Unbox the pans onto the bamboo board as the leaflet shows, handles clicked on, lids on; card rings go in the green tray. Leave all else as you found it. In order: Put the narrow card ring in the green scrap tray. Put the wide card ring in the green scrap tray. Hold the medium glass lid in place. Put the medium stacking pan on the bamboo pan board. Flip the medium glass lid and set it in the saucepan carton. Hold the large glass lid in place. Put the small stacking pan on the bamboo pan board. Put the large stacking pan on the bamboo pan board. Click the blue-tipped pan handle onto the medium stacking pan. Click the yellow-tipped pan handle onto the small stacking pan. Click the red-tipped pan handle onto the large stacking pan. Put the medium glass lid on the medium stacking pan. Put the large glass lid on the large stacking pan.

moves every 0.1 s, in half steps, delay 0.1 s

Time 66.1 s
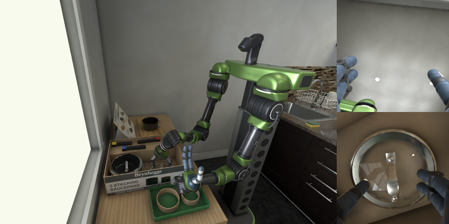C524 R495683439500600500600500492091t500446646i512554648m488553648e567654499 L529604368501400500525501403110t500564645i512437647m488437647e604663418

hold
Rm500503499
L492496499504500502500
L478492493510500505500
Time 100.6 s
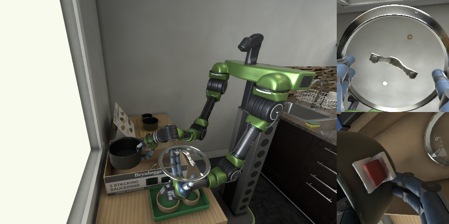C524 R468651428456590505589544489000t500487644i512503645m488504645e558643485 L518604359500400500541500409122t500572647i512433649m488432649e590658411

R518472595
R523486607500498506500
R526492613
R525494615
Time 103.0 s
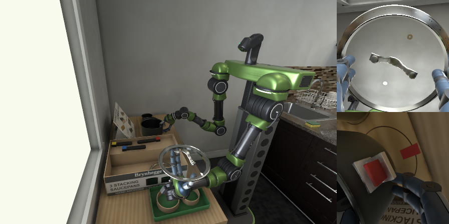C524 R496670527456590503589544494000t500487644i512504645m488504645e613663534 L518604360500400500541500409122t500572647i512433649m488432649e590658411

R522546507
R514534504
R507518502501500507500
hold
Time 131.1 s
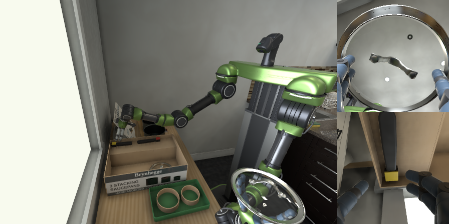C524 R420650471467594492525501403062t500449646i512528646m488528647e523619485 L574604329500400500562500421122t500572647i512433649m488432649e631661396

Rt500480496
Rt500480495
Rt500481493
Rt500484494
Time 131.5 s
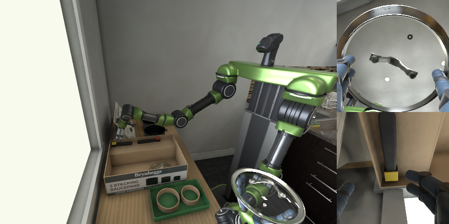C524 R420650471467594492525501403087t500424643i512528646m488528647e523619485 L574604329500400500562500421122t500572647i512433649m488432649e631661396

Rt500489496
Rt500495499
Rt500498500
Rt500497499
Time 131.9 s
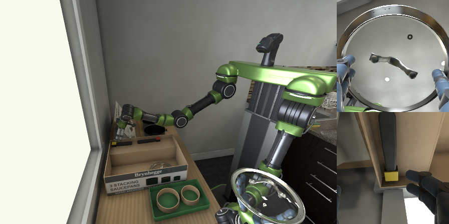C524 R420650471467594492525500403100t500411638i512528646m488528647e523619485 L574604329500400500562500421122t500572647i512433649m488432649e631661396

Rt500496497
Rt500496497
Rt500495496
Rt500495496
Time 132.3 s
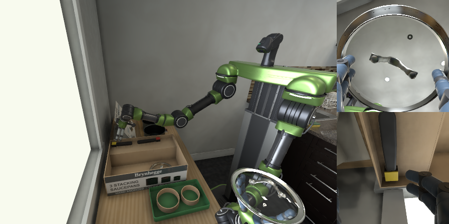C524 R420650471467594492525500403103t500408636i512528646m488528647e523619485 L574604329500400500562500421122t500572647i512433649m488432649e631661396

hold
Rt500499499
Rt500503502
Rt500506504
Rt500504503
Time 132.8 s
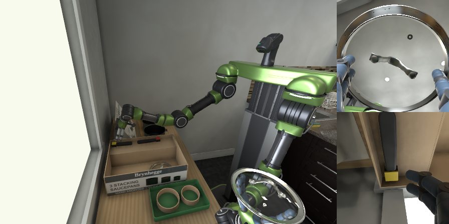C524 R420650471467594492525501403106t500405634i512528646m488528647e523619485 L574604329500400500562500421122t500572647i512433649m488432649e631661396

Rt500501501
hold
hold
R504504480500494500500t500499500
R506508455500488500500
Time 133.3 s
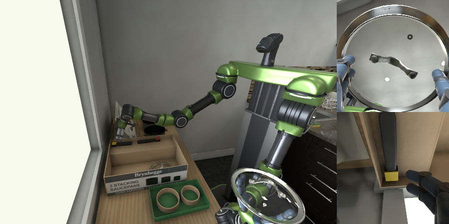C524 R420650471467594492525501403103t500408636i512528646m488528647e523619485 L574604329500400500562500421122t500572647i512433649m488432649e631661396

R509516421499478498500
R512522403497470500500
R512530410498472501500
R511536433500478500500
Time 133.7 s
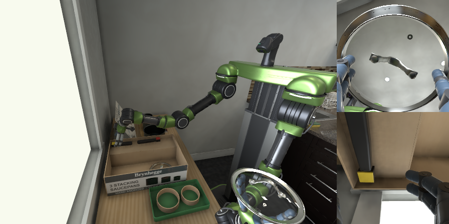C524 R421653456469594486539500408103t500407636i512528646m488528647e524618480 L574604329500400500562500421122t500572647i512433649m488432649e631661396

R506534464
R504528486
R503522500
R503518503498500501500
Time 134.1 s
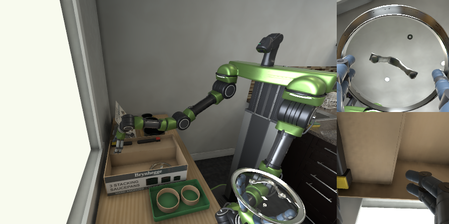C524 R422660450470594485545500411103t500408636i512528646m488528647e526619477 L574604329500400500562500421122t500572647i512433649m488432649e631661396

R501512502
R502508499
R505506490t500501500
R507504481
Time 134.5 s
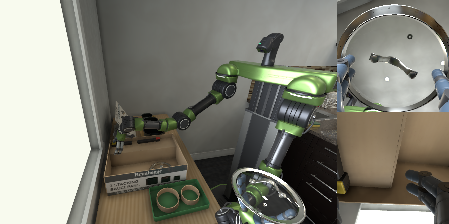C524 R422662449469594485545500411105t500406635i512528646m488528647e526619477 L574604328500400500562500421122t500572647i512433649m488432649e631661396

R509502474
R511500470
R511500470
R509500474
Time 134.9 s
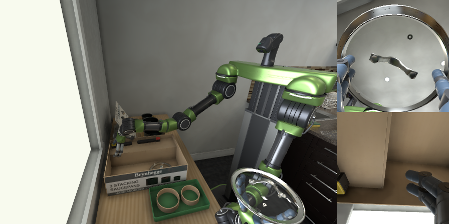C524 R423662444469594485545501411106t500405634i512528646m488528647e526618474 L574604329500400500562500421122t500572647i512433649m488432649e631661396

R507500484
R505496490
R503482497
R501466507499502498500
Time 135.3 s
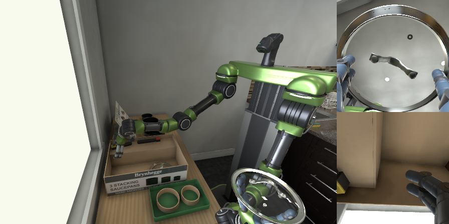C524 R424662441469594485545500411105t500406634i512528646m488528647e526617473 L574604328500400500562500421122t500572647i512433649m488432649e631661396

R498450544499514498500
R495446586500528500500
R494456613500538500500
R494468616500538500500
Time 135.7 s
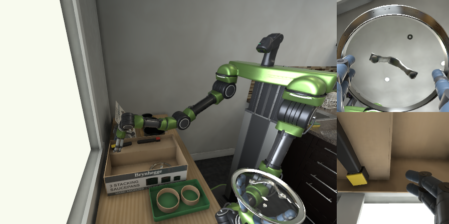C524 R423654451468594488535500406103t500408636i512528646m488528647e525617475 L574604328500400500562500421122t500572647i512433649m488432649e631661396

R497482579500526500500
hold
R502498509500504500500
hold
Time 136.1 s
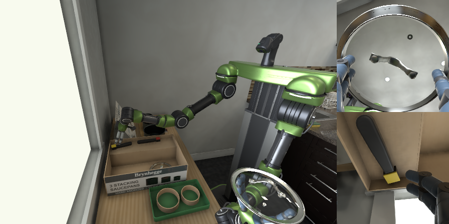C524 R422651463467594493521500402103t500408636i512528646m488528647e523618481 L574604329500400500562500421122t500572647i512433649m488432649e631661396

hold
Rt500515509i500502500m500501500
Rt500516508
Rt500524510
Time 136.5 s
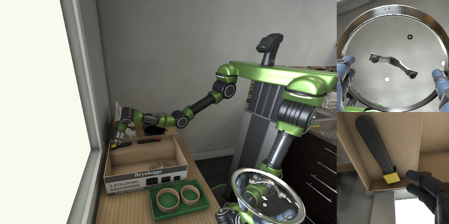C524 R422651463467594493521500402096t500415640i512529646m488529647e523617481 L574604329500400500562500421122t500572647i512433649m488432649e631661396

Rt500527509
Rt500526506
Rt500520502
Rt500514500
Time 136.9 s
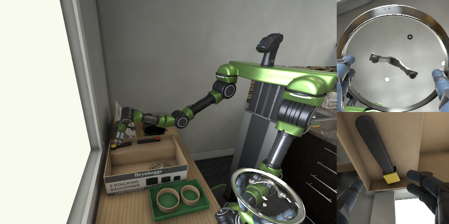C524 R422651463467594493521500402066t500446650i512529647m488529647e523617481 L574604329500400500562500421122t500572647i512433649m488432649e631661396

Rt500513498
Rt500512497
Rt500511497
Rt500508497
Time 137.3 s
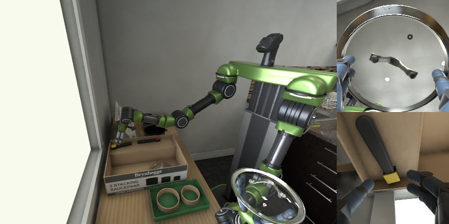C524 R422651463467594493521500402049t500463648i512530646m488529647e523617481 L574604329500400500562500421122t500572647i512433649m488432649e631661396

Rt500505498
hold
R501498502t500502499m500499500
R494502502500492500500t500505499i500497499m500497499
R486506502500482500500t500501500i500500501m500499500
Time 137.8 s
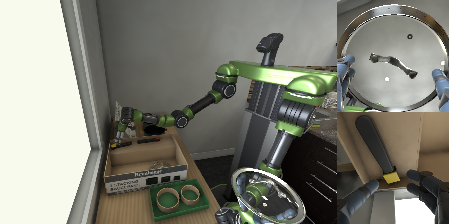C524 R422651463467594493521500402043t500470645i512530647m488529647e523617481 L574604329500400500562500421122t500572647i512433649m488432649e631661396

R474516501500472500500t500503500i500497500m500497500
R469524500500466500500t500499500i500499500m500501500
R472532501498470501500t500499500m500501500
R480536501498478501500i500501500
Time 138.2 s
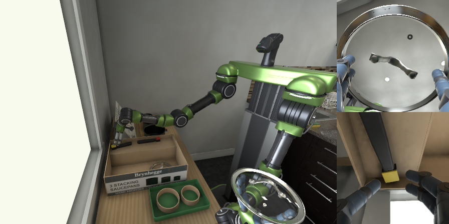C524 R417654463469594488535500406038t500472645i512527647m488527647e522616482 L574604329500400500562500421122t500572647i512433649m488432649e631661396

R490536501498488501500i500501500
R498530501
R501522502501498502500
R503514503
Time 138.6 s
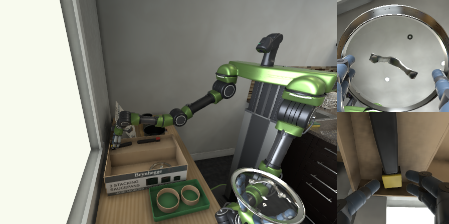C524 R414661463470594484545499411040t500471645i512528646m488528647e521616483 L574604329500400500562500421122t500572647i512433649m488432649e631661396

R503506500
hold
hold
hold
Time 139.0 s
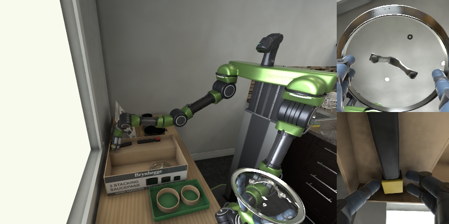C524 R414663463470594485545500411040t500471645i512528646m488528647e521616483 L574604329500400500562500421122t500572647i512433649m488432649e631661396

hold
hold
hold
R504496502
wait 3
Rt500508500i500492500m500492500
Rt500511500i500488500m500488500
Rt500508500i500492500m500492500
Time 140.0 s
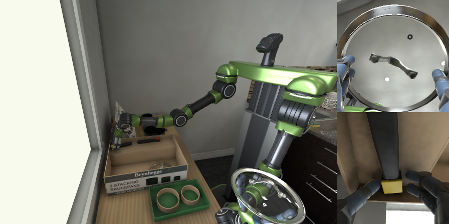C524 R414663463469594485545500411037t500473645i512527646m488527647e522616483 L574604329500400500562500421122t500572647i512433649m488432649e631661396

Rt500506498i500496499m500495499
Rt500517493i500488495m500488495
Rt500526487i500480492m500480491
Rt500526487i500479491m500478491
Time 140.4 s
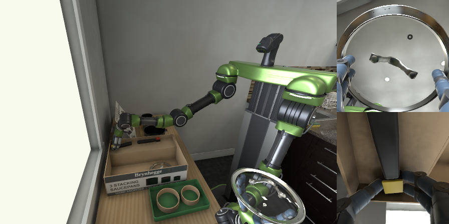C524 R414663463470594485545500411024t500479645i512521646m488521647e522616483 L574604329500400500562500421122t500572647i512433649m488432649e631661396

Rt500527487i500477491m500477491
R504492502t500526488m500476491
R504484502
R506466500
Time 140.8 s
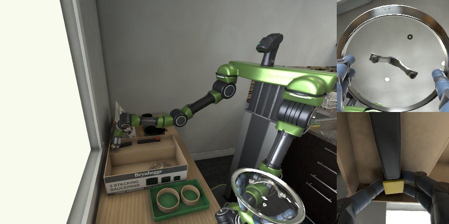C524 R414663463469594485545500411023t500480644i512521646m488521646e522616483 L574604329500400500562500421122t500572647i512433649m488432649e631661396

R513442500
R530426501500502500500
R556424504499504498500
R578436520499506498500
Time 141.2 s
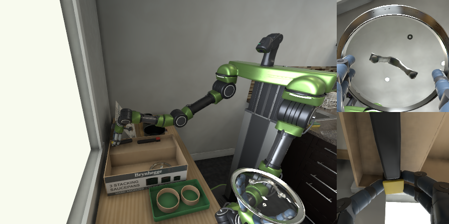C524 R416654463469594485545500411023t500480644i512521646m488521646e522617483 L574604329500400500562500421122t500572647i512433649m488432649e631661396

R593454547500506500500
R591472578500506500500
R580484605500506497500
R564492624500506497500
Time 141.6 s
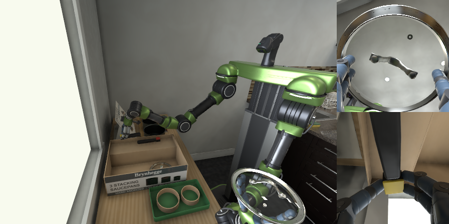C524 R431645470468594485541500409023t500480644i512521646m488521646e530630487 L574604328500400500562500421122t500572647i512433649m488432649e631661396

R552498634500506497500
R543502639502506499500
R539504641
R536508640500504500500
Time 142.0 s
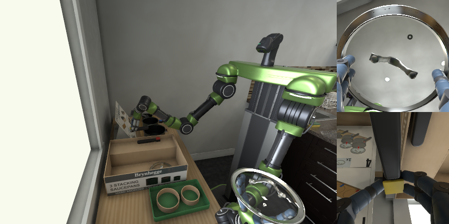C524 R441644493468594486538500408023t500480644i512521646m488521646e536639498 L574604329500400500562500421122t500572647i512433649m488432649e631661396

R535510642500504500500
R533510640500504500500
R535512639502504499500
R534514637502504499500
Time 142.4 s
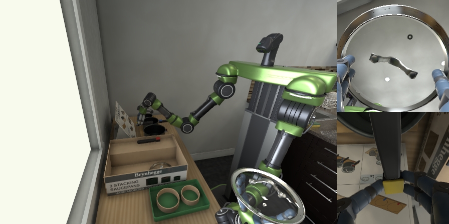C524 R448646522468594487536499407023t500480644i512521646m488521646e542645513 L574604329500400500562500421122t500572647i512433649m488432649e631661396

R535516639500504500500
R536518637500504500500
R538520636
R539522635503504500500
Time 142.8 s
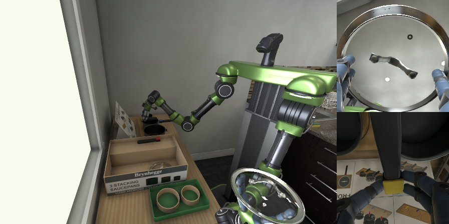C524 R453649544468594488534499406023t500480644i512521646m488521646e545647521 L574604329500400500562500421122t500572647i512433649m488432649e631661396

R539522635
R541524634501504502500
R544524634500504500500
R547526631
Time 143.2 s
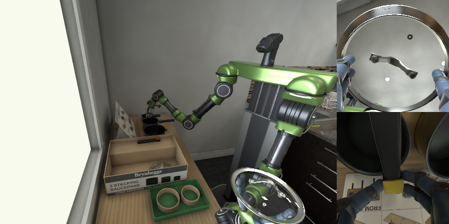C524 R459654569468594489532500405023t500480644i512521646m488521646e550648531 L574604329500400500562500421122t500572647i512433649m488432649e631661396

R548528630500504500500t500525489i500476490m500476490
R549530627
R549528621
R543524603503502500500
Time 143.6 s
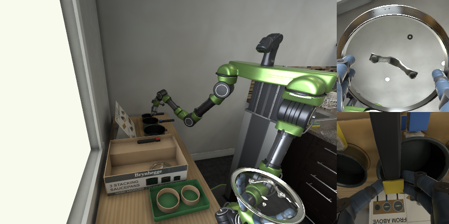C524 R467659593468594489530499405023t500480644i512521646m488521646e554647541 L574604329500400500562500421122t500572647i512433649m488432649e631661396

R535518575
R523510546
R513502521501502502500
hold
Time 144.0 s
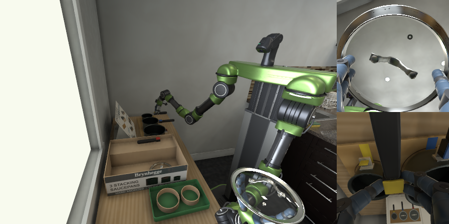C524 R474664610468594490529500404023t500480644i512521646m488521646e557646547 L574604329500400500562500421122t500572647i512433649m488432649e631661396

hold
hold
hold
R502498499
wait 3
R499500508499500498500
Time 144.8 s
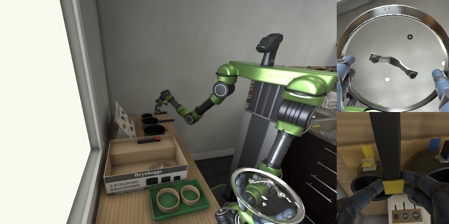C524 R474664610467594490529500404023t500480644i512521646m488521646e557646547 L574604329500400500562500421122t500572647i512433649m488432649e631661396

R495504522497498497500
R488510544497498497500
R484516558495496497500
R484524561
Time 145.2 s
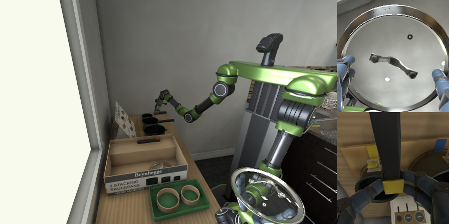C524 R472665615469594488530498405023t500480644i512521646m488521646e555643550 L574604329500400500562500421122t500572647i512433649m488432649e631661396

R487532553497496497500
R493536535499498498500
R497534518
R500526506500500500500
